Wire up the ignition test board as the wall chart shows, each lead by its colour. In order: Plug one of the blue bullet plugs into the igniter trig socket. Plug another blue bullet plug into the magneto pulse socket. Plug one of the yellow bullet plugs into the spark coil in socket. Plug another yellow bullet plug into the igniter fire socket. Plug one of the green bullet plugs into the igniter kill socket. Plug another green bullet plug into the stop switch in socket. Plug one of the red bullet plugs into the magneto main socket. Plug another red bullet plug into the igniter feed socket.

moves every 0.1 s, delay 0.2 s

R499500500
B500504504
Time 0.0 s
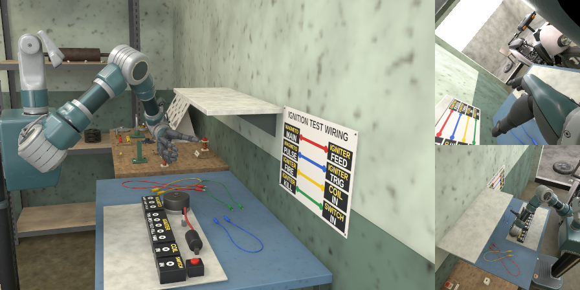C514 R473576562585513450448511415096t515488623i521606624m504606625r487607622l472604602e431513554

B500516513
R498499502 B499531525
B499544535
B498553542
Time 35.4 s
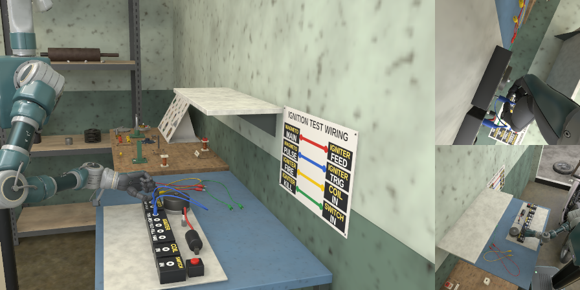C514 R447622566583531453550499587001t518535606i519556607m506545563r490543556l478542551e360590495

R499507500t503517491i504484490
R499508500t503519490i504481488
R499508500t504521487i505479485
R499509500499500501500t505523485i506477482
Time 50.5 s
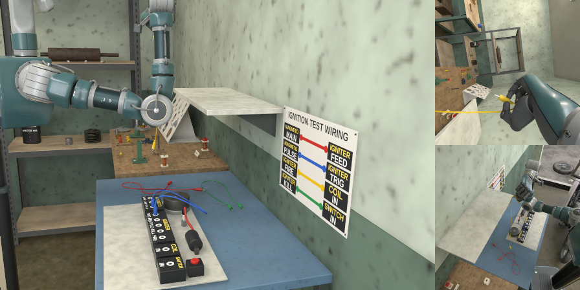C514 R446491618527561574428462558000t519536606i518557608m506545562r490543556l478542551e451547558

hold
hold
hold
hold
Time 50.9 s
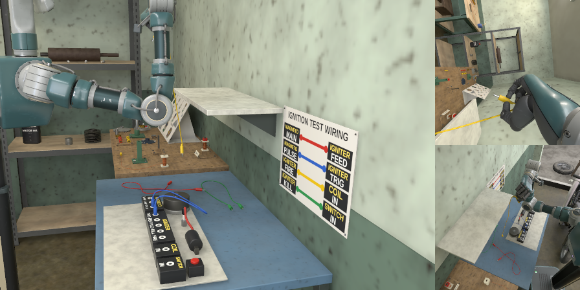C514 R446491618526561574428462558000t519535606i519557608m506545563r490543556l478542551e451547558

hold
hold
hold
hold
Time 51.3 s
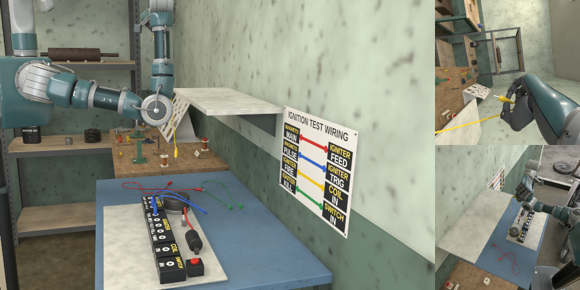C514 R446491618526561574428462558001t518535606i520557608m506545563r490543556l478542551e451547558

hold
hold
hold
hold
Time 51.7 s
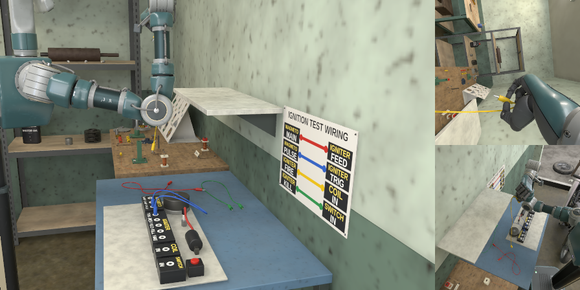C514 R446491618526561574428462558001t518535606i520557608m506545563r490543556l478542551e451547558

hold
hold
hold
hold
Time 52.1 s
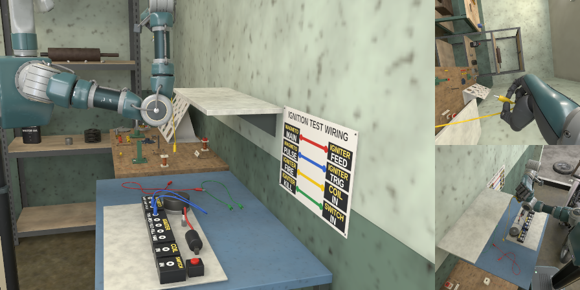C514 R446491618526561574428462558001t518535606i520557608m506545563r490543556l478542551e451547558

hold
hold
hold
hold
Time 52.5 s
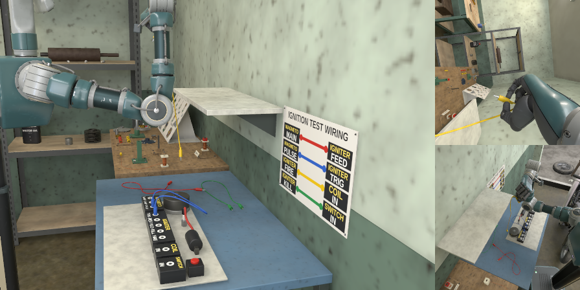C514 R446491618526561574428462558001t518535606i520557608m506545563r490543556l478542551e451547558

hold
hold
hold
hold
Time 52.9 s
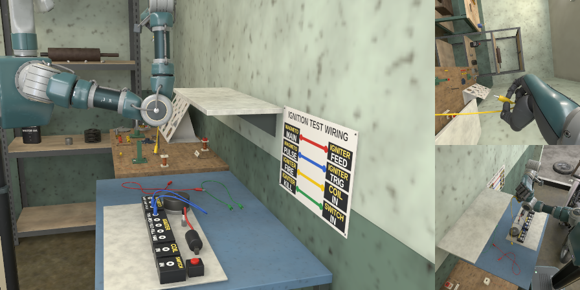C514 R446491618526561574428462558001t518535606i520557608m506545563r490543556l478542551e451547558

hold
hold
hold
hold
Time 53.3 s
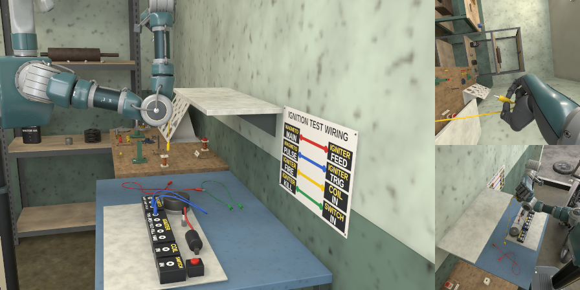C514 R446491618526561574428462558001t518535606i520557608m506545563r490543556l478542551e451547558

hold
hold
hold
hold
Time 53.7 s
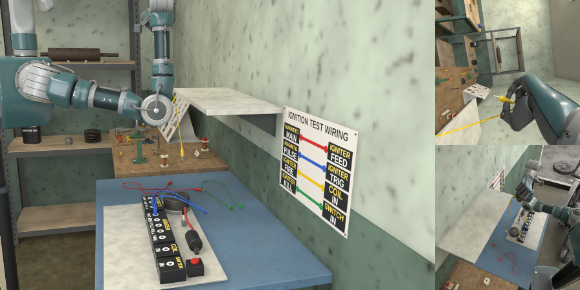C514 R446491618526561574428462558001t518535606i520557608m506545563r490543556l478542551e451547558

hold
hold
hold
hold
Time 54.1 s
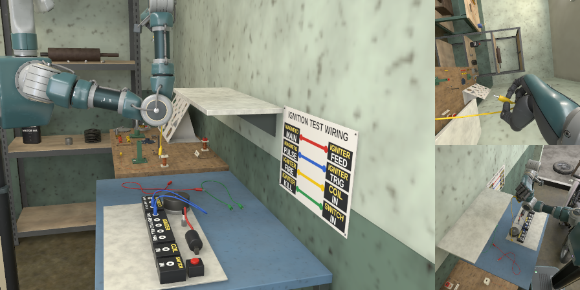C514 R446491618526561574428462558001t518535606i520557608m506545563r490543556l478542551e451547558

hold
hold
hold
hold
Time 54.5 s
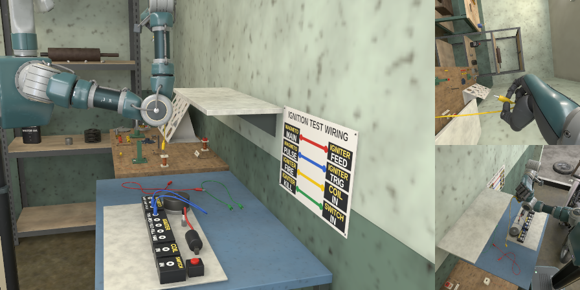C514 R446491618526561574428462558001t518535606i520557608m506545563r490543556l478542551e451547558

hold
hold
hold
hold
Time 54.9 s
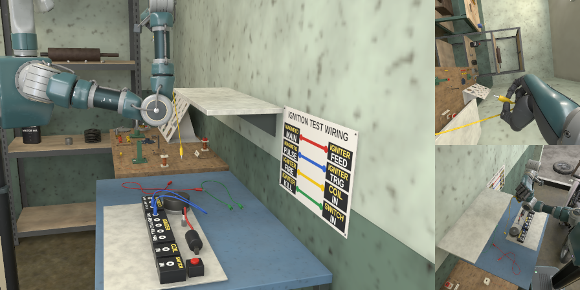C514 R446491618526561574428462558001t518535606i520557608m506545563r490543556l478542551e451547558

hold
hold
hold
hold
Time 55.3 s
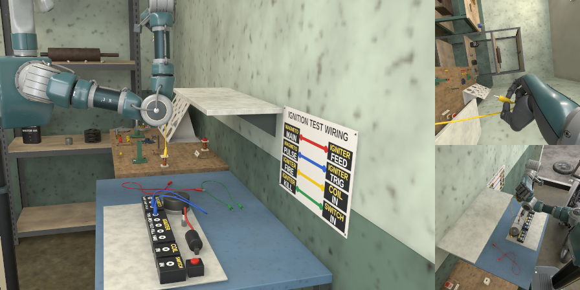C514 R446491618526561574428462558001t518535606i520557608m506545563r490543556l478542551e451547558

hold
hold
hold
hold
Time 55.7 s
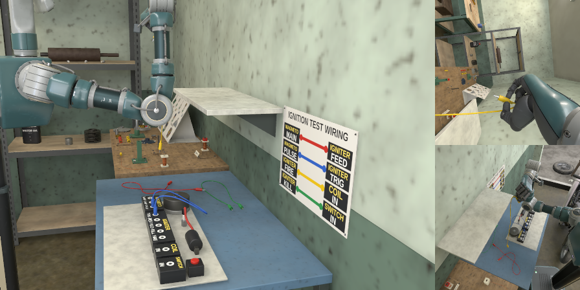C514 R446491618526561574428462558001t518535606i520557608m506545563r490543556l478542551e451547558

hold
hold
hold
hold
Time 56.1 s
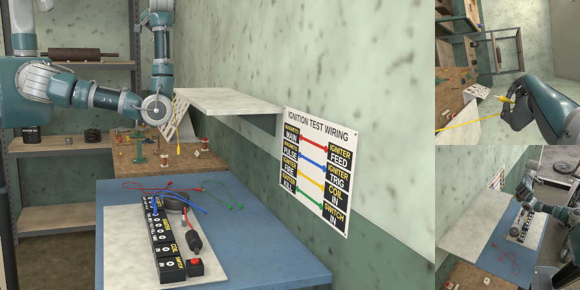C514 R446491618526561574428462558001t518535606i520557608m506545563r490543556l478542551e451547558

hold
hold
hold
Rt501507497i500492495
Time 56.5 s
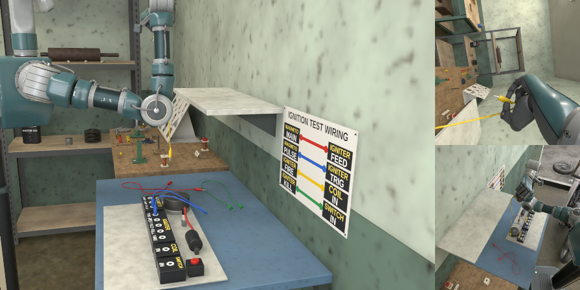C514 R446491618526561574428462558001t518535606i520557608m506545563r490543556l478542551e451547558

hold
hold
hold
hold
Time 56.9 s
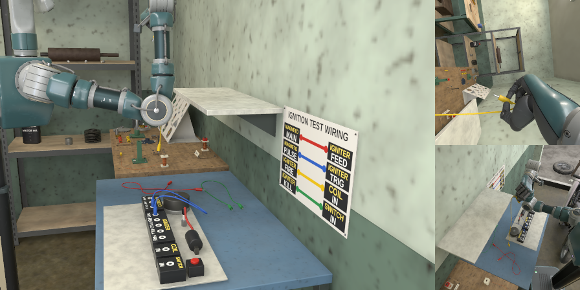C514 R446491618526561574428462558001t519535606i518557608m506545563r490543556l478542551e451547558

hold
hold
hold
hold
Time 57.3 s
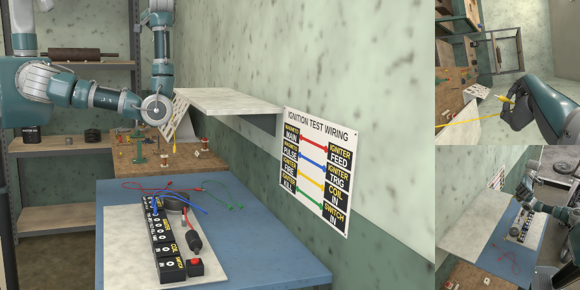C514 R446491618526561574428462558001t519535606i518557608m506545563r490543556l478542551e451547558

hold
hold
hold
hold
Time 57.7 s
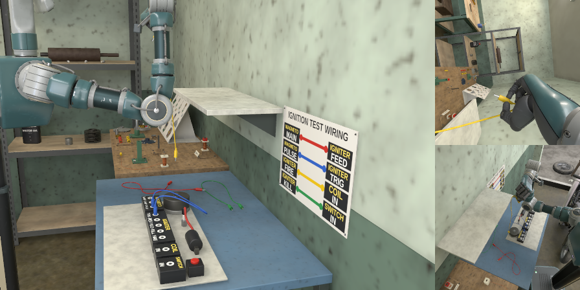C514 R446491618526561574428462558001t519535606i518557608m506545563r490543556l478542551e451547558

hold
hold
hold
hold
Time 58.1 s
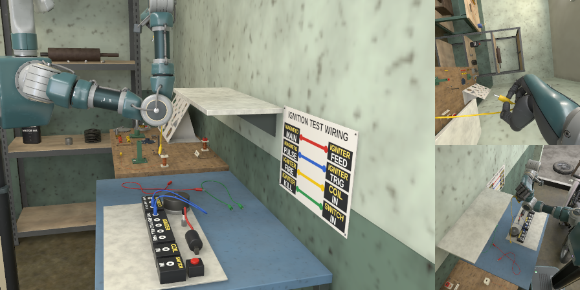C514 R446491618526561574428462558001t519535606i518557608m506545563r490543556l478542551e451547558

hold
hold
hold
hold
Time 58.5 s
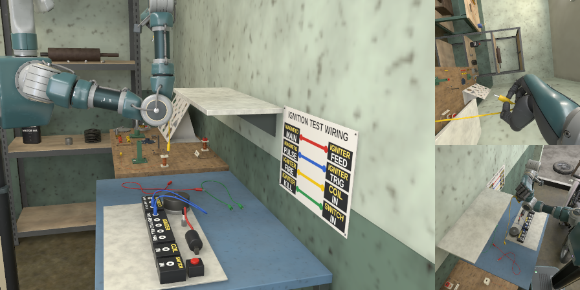C514 R446491618526561574428462558001t519535606i518557608m506545563r490543556l478542551e451547558

hold
hold
hold
hold
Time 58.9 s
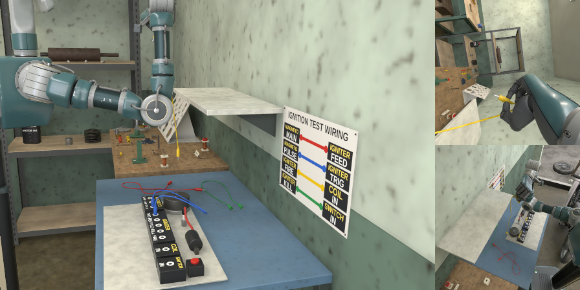C514 R446491618526561574428462558001t519535606i518557608m506545563r490543556l478542551e451547558

hold
hold
hold
hold
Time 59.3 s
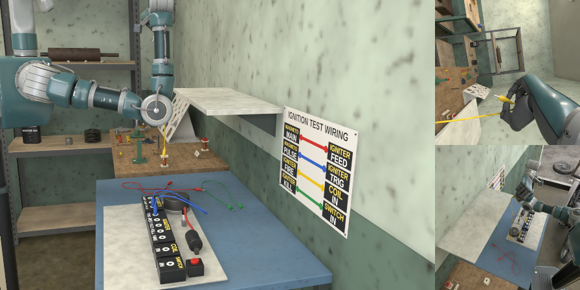C514 R446491618526561574428462558001t519535606i518557608m506545563r490543556l478542551e451547558

hold
hold
hold
hold
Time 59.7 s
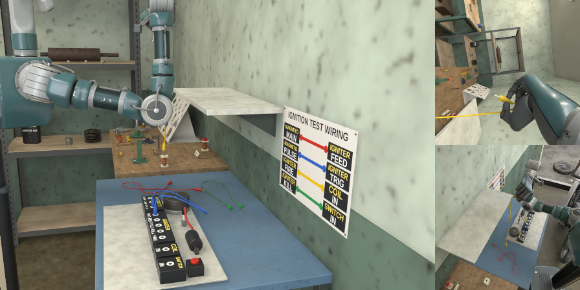C514 R446491618526561574428462558001t519535606i518557608m506545563r490543556l478542551e451547558

hold
hold
hold
hold
